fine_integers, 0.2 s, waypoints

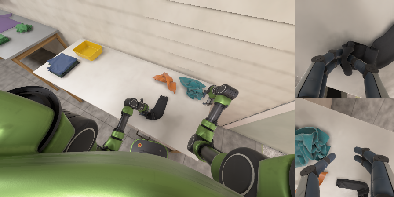R 560 -349 946, 0 0 -100, -99 -15 0, 45, tips 0 -32 145, 12 31 147, -12 31 147. L 386 106 820, 3 -9 -100, 30 -95 9, 3, tips 0 11 145, 12 -11 147, -12 -8 147. Base. Camera 96 14 1645, 47 11 -88, 22 -97 0
56038,-34888,94608,23777,-20497,24,4505,0,-3161,14542,1151,3057,14698,-1151,3051,14680,38615,10596,82037,30139,4605,234,279,0,1058,14540,1151,-1064,14652,-1151,-798,14717,0,0,0

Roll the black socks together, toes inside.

56024,-34870,94619,23779,-20498,19,4512,0,-3205,14587,1151,3033,14711,-1152,3046,14701,38070,11758,82899,30056,4592,233,0,0,-121,14022,1151,-190,14309,-1151,221,14297,5,-3,0
